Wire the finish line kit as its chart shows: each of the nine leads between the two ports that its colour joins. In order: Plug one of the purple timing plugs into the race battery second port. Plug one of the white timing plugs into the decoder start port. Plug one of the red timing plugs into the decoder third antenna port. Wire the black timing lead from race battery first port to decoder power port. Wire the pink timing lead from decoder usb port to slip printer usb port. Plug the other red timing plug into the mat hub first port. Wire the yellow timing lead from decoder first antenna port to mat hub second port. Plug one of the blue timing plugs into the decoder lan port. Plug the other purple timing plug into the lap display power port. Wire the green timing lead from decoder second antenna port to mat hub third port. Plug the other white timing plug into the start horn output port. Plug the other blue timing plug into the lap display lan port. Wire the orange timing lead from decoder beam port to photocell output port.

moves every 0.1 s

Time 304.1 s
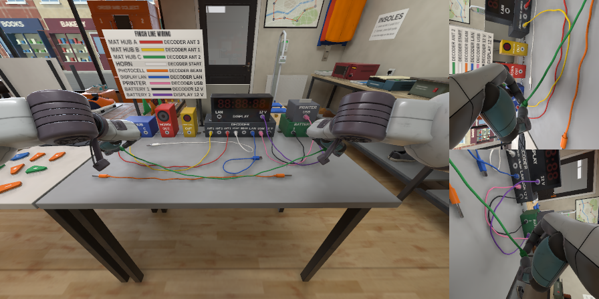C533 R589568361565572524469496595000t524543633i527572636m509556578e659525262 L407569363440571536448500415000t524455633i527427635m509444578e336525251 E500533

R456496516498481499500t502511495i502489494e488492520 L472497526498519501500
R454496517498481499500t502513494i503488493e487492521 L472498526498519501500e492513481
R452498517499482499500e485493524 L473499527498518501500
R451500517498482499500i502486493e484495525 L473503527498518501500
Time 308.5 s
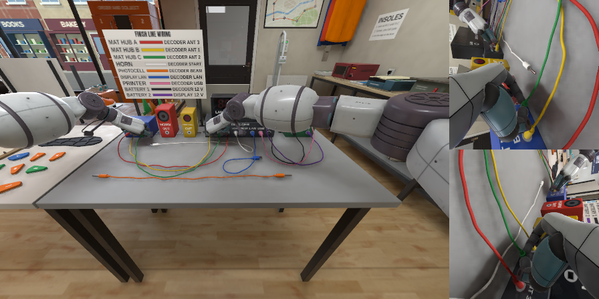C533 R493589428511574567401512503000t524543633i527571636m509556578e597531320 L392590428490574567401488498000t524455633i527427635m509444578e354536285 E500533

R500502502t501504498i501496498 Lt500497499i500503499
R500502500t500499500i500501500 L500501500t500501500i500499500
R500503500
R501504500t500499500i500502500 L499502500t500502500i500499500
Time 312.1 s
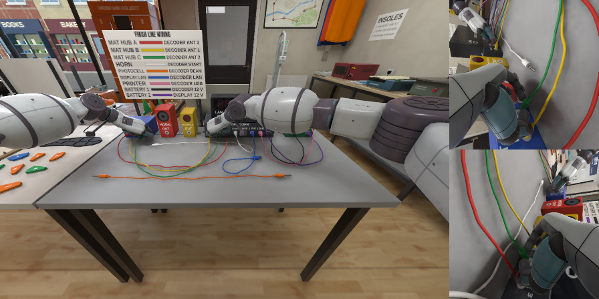C533 R494590429509574567401511502006t524538634i527575633m509554580e597533320 L392591430490573567401488498009t525463633i532422635m509446588e355537287 E500533

Ri499508503 Lt500499500i497501500m500500504
hold
R497506502i499508503 L499502501i497500500m500499502
L499502500
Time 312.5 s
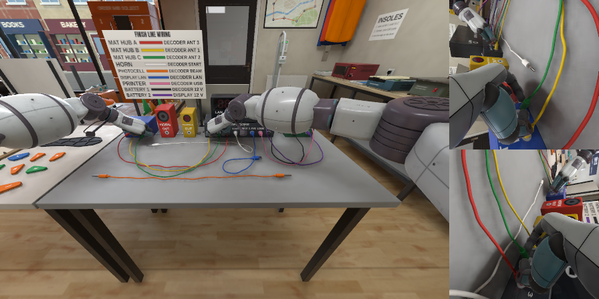C533 R494590429509574567401511502006t524539634i527575634m509554580e597533320 L392591429490573567401488498007t524462633i528422635m509446592e355537287 E500533

R497506501499502499500i499508504 L499502500499500500500
R497506498494503501500i499509504 L500502498494498498500
R497505496489504503500 L500502496489496496500
R496505494487505504500i499508503e492500503 L500502495486495496500e509491510
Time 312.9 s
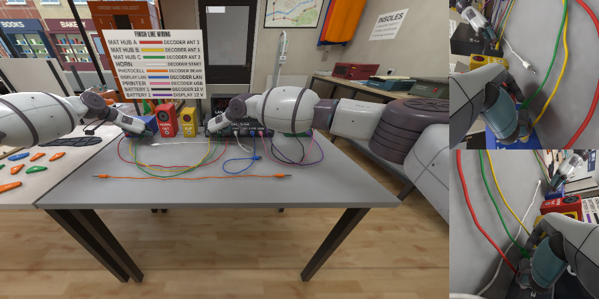C533 R494590428508579560400507504007t524539634i526578636m509554580e597534320 L392591428490579561401491496008t524462633i526422635m509445592e356536288 E500533

R496504493486505504500t500499500i499507502e492499503 L499502494485495496500e511492511
R496503492486505504500 L499501495486496495500e512493512
R497503494486505504500 L500501496486496495500
R497503497486505505500i500504501 L499501499485495496500
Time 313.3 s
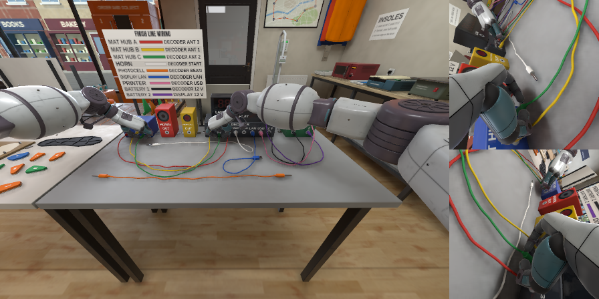C533 R494591425506590543401501510009t523538633i526580636m509554580e595535321 L392592424493590543400496491008t524462633i526422635m509445592e361533293 E500533

R498503500486504505500t501500500 L500501501486495496500
R499503501491503503500i500502500 L500501502492497498500
Ri500501500 L500502501497499499500
Rt502501500i499500500
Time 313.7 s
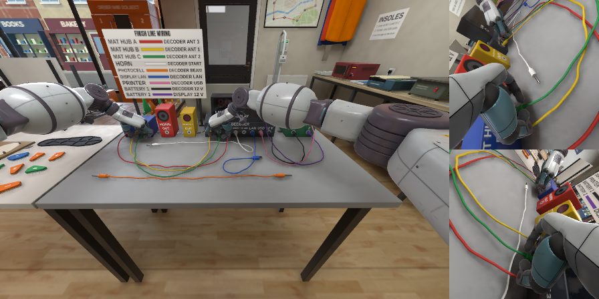C533 R494591424502595532401498513009t523538633i526581636m509554580e592537322 L392592424495595531401499487008t525462633i526422635m509445592e366533298 E500533

L500501500
Ri500499500
Lt500499500
Ri500499500 L500502501
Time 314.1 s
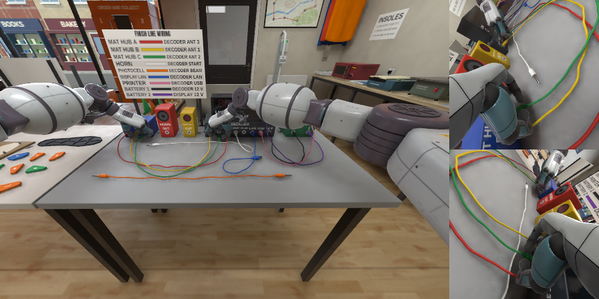C533 R494591424502595532401498514008t524538633i526579636m509554580e592537322 L393592424495595531401499487008t524462633i526422635m509445592e366533298 E500533

Rt502500500i500499499
Lt499499500
R499502500
Rt502501500
Ri500499500
R499503500t501500500i500500501m499500513 L500502501t500497500i500503500
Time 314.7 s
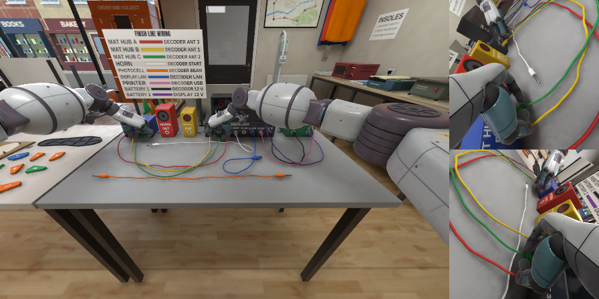C533 R494591424503595531401498514007t524538634i526577635m509554581e592537322 L393593424495595531401499487007t524461633i526422635m509445592e366533298 E500533

R498505499499501500500t500503499i500498500m499500511 L499503501499500501500t500495500i500504500
R498505499t501507497i501494498m500501505 Li500505500
Rt502514494i502489495m500500497 Lt500496500i501505500
Rt503518492i503486493m500500496 Li501505501
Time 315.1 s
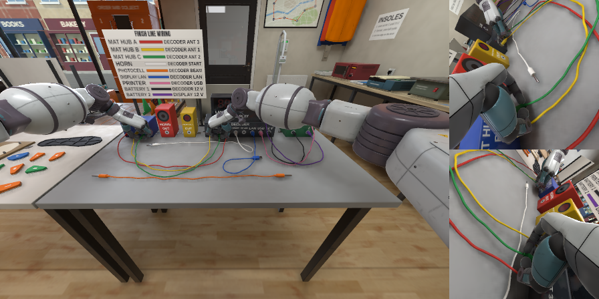C533 R494592424503595531401499515000t523543631i528571633m508554588e591537322 L392593424494595530401498487002t524458634i527428636m509445592e366533298 E500533

Rt503516493i502488494m500500496 Lt500497498i500503499
R498502500t503515494m500500496 Lt501489495i502509495m500500497
Rt503513495i502490496m500500496 Lt502482491i503516491m500501496
Rt503513495i502489496m500500496 Lt502481490i503517490m500500496
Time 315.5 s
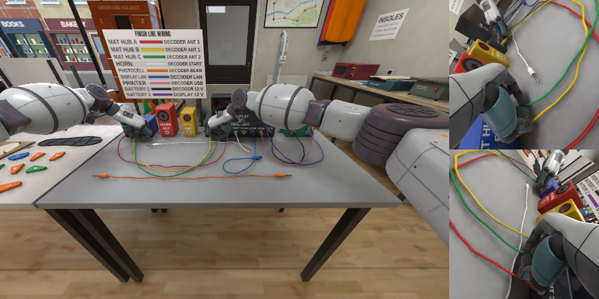C533 R493592424503595531401499515000t524547631i529568632m508554583e592537322 L392593424494595530401498487000t524457633i528430635m509446589e367533298 E500533

R500500502t503514494i502488495m500500496 L501500501t502482491m500500496
R500500503i501487494m500501497 L501499502m500500496
R500500504t502515493 L501498504t502484493i500514492m500500496
R501500506 L501499506m500500496
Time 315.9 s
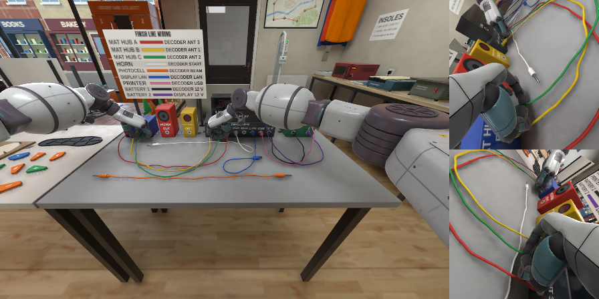C533 R493592424503595531401499515000t524547631i528568633m508555579e591537323 L392592424494595530401498487000t524454632i529432635m509446584e367533299 E500533

R501500509 L501500508
R501501510 L501501509t503483492i503515491m500500496
R501501509 L500501509
R501501511 L500500510
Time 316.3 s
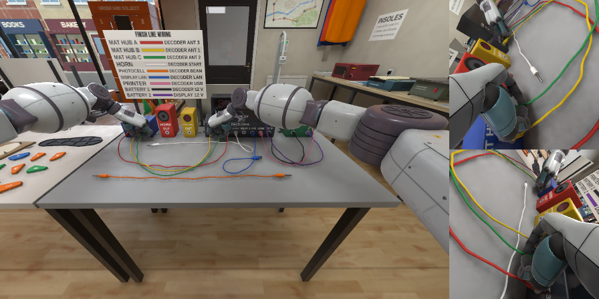C533 R493592426503595531401498515000t524547632i528568633m508555579e590538324 L393592427494595530401498487000t524454632i527432635m509445580e369534301 E500533

R501501513 L500501512i503516491m500499498
R501501515 L499502513
R501501515e489498503 L500502513
R501501514 L500502511
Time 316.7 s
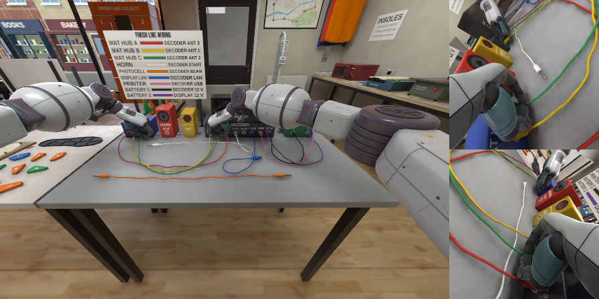C533 R493592428503595531401499514000t525547632i528567634m508555579e587539325 L393592430494595530401498487000t526453632i529432635m509444578e373535305 E500533

Rt502517492i502487493m500501499
R502501513499501501500
L499503509
R500502509 L499503507
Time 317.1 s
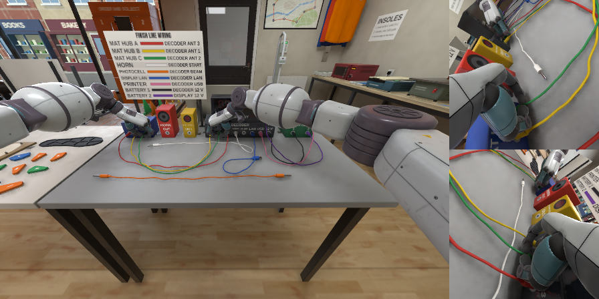C533 R493592430503595531401498515000t526547632i531567634m508556578e586538325 L393592430493595530401497487000t526453632i529432635m509444578e373535305 E500533

R500503503 L499503503
R500503501 L499503501500500499500
hold
Rt501517491i499486491
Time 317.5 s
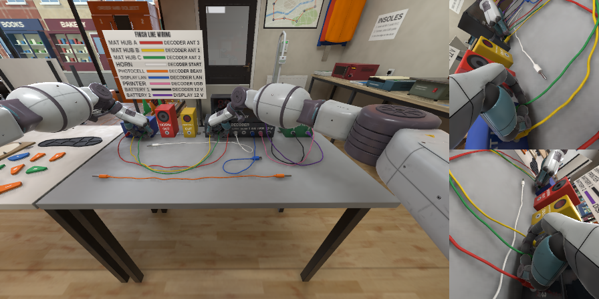C533 R493592428503595530401498515000t525548632i531568635m508556578e587538324 L392592429493595531401498486000t525453633i529432635m509444578e371534303 E500533

hold
hold
Rt502515492i500487492m500499501 L500502502t501485492i501515491m500500501
R500502501t501507497i499493496m500499506 Lt500493496i500507495m500501506
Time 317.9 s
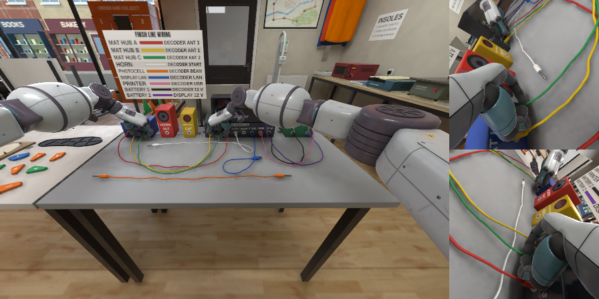C533 R493592428503595530401498515000t524547632i527567634m508556579e587538324 L393592429494595531401498486000t525453633i529432635m509445579e371534303 E500533

Rt500498500i498504500m500498512 L500502501t500502500i499497499m500502510
R501500502t501494501i499507501m500499511 L500501500t500505501i499493500m500500507
R500497501t500494501i498508501m500500507 L499496500t500506501i499493500m500499508
R500492500500500500500t501496501i499505501 L499491499t499503501i498497501m500500506
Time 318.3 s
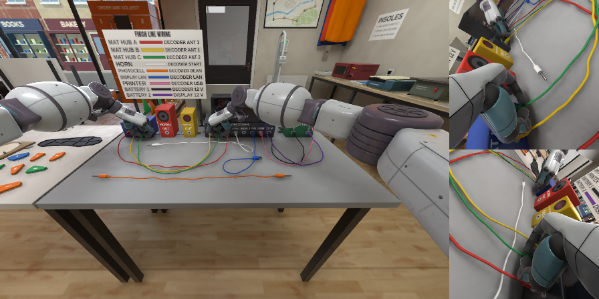C533 R493591427503595530401498515000t524543633i527572635m508554591e588538323 L393591428494595531401498486003t525458633i528425635m509445590e371534302 E500533

R500484500503500500500t500494501i498508501m500500502 L499484499502500499500t499504500i498497500e494490493
R500478500505501501500t500495500i498508500 L500479499505500499500
R500476498509501501500t500497500i500503500m500500501e514484495 L499476497509500498500
R500476496512501501500i500499500 L500476495512500497500i500499500
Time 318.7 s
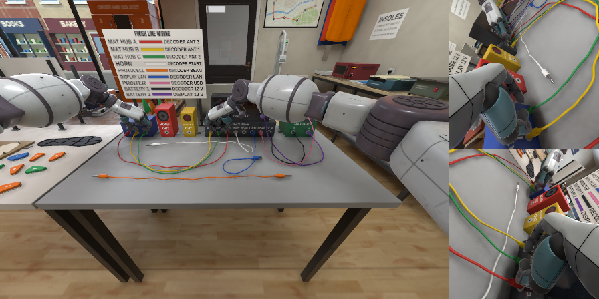C533 R493582428503592539401496516008t524538633i526579635m508554593e592533322 L392582428496592539401501486006t524461633i526423635m509446593e366530298 E500533

R500477493513500501500 L499478492513500497500
R500480492512500501500t500501500 L500480492513500497500
R501488495508500501500 L500488495509500497500
hold
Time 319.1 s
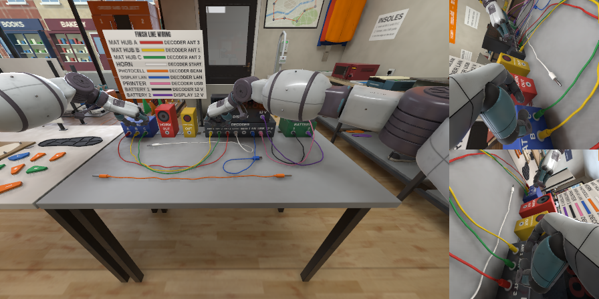C533 R493574426502585552401493515007t524539633i526578635m508554593e600528319 L393575426498585553401507487006t524461633i526423635m509446593e356531288 E500533

L500501501
hold
R499500500
hold
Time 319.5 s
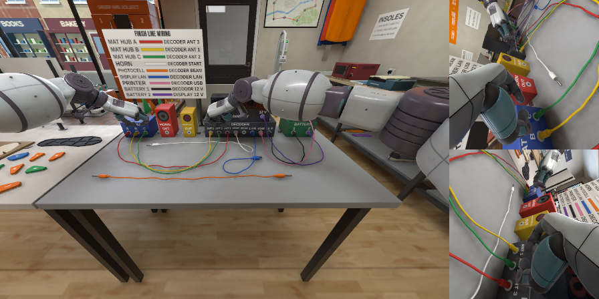C533 R493575426502585552401493515006t524539633i526578635m508554593e600528318 L393575426499585552401507487007t524461633i526423635m509446593e356531287 E500533

L500499499
R500499499 L499499499
L499499499
hold
hold
